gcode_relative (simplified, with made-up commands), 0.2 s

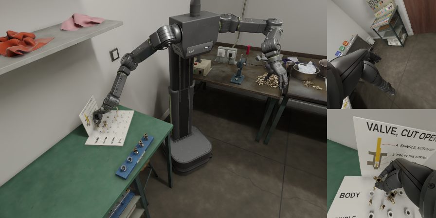R 59 -745 78, 29 -41 -87, -82 -58 0, 4, tips 12 27 105, 13 50 106, 6 37 56, -9 35 50, -18 34 45. L 524 220 316, 0 0 -100, -100 0 0, 81, tips 13 10 103, 18 -89 104, 3 -90 105, -11 -90 102, -24 -88 86. Base. Camera 1047 -675 880, -71 30 -64, 44 90 -6

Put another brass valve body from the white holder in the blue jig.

T1 G91 G1 X33.0 Y5.8 Z18.8 A-0.2 B0.0 C1.5 S0.0
T2 G91 G1 X-0.4 Y0.2 Z0.1
